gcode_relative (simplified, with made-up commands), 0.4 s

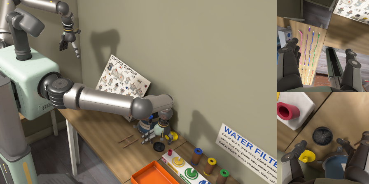R 501 -515 48, 1 1 -100, -63 78 0, 85, tips 0 -56 145, 23 101 130, 0 47 147, -23 102 130. L 477 235 348, 0 0 -100, 0 -100 0, 126, tips 0 76 145, 23 -74 147, 0 -74 147, -23 -74 147. Base. Camera -437 -1033 1201, 64 48 -60, 64 -76 7

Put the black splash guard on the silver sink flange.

T1 G91 G1 X0.6 Y-0.2 Z-8.2 A0.0 B0.0 C0.2 S83.9
T1 M100 (thumb) 0.0 5.1 0.3
T1 M100 (index) 0.0 1.3 -0.9
T1 M100 (middle) 0.0 4.5 0.0
T1 M100 (ring) 0.0 1.8 -2.3
